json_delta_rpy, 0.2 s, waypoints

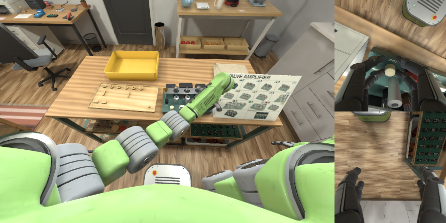R 217 -595 868, 0 0 -100, 100 3 0, 126, tips 18 -74 147, 18 74 147, -18 74 147, -18 -74 147. L 510 -230 854, 7 4 -100, -38 92 1, 21, tips 18 19 147, 18 -18 146, -18 -19 147, -18 19 147. Base. Camera 101 -1 1479, 52 2 -86, 4 -100 0

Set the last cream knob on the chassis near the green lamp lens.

{"right": {"position": {"x": -0.1, "y": 0.1, "z": 0.1}, "index": {"index_x": 0.0, "index_y": -0.1, "index_z": 0.0}, "middle": {"middle_x": 0.0, "middle_y": -0.1, "middle_z": 0.0}, "ring": {"ring_x": 0.0, "ring_y": 0.1, "ring_z": 0.0}}, "left": {"position": {"x": -0.1, "y": 0.0, "z": 0.0}, "thumb": {"thumb_x": 0.0, "thumb_y": 0.1, "thumb_z": 0.1}, "index": {"index_x": 0.0, "index_y": -0.2, "index_z": 0.1}, "middle": {"middle_x": 0.0, "middle_y": 10.0, "middle_z": -3.0}, "ring": {"ring_x": 0.0, "ring_y": -8.9, "ring_z": -3.1}}, "base": {"forward": 0.0, "left": -0.1, "turn_left": 0.0}}
